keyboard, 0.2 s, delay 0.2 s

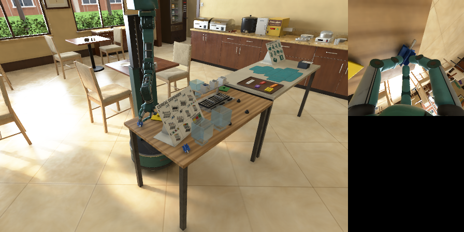R -264 819 1345, -49 87 -11, -85 -50 -19, 17, tips 0 -17 152, 15 9 152, -15 8 153. Base. Camera 1613, -1 51 86, 100 2 0

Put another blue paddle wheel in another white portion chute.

> a1 f2 s1 x1
